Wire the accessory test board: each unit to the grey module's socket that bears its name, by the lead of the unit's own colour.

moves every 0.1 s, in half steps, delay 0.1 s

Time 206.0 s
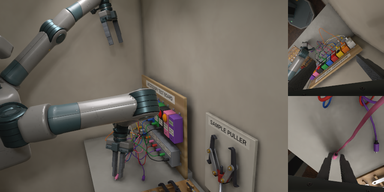C516 R458672504486596476587500451012e495564452 L461522598522597494528500596128e388501558

hold
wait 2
R499484503
R502468508
R511450513499496498500
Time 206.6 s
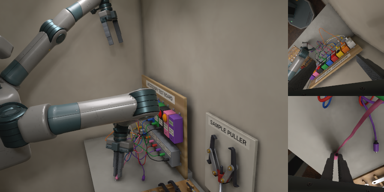C516 R458670505486596477587500451012e495563452 L461522598522597494528500596128e388501558

R520438513497492499500e495460503
R544426512496478500500
R564414508493464504500
R579412505490446503500
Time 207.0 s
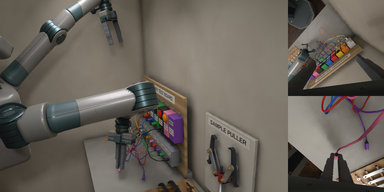C516 R465659507489596474592500460012e494556452 L461522598522597494528500596128e388502559

R579416501486434503500
R571428498485428501500
R564436499484426499500e487466533
R555446499484424499500e487466531
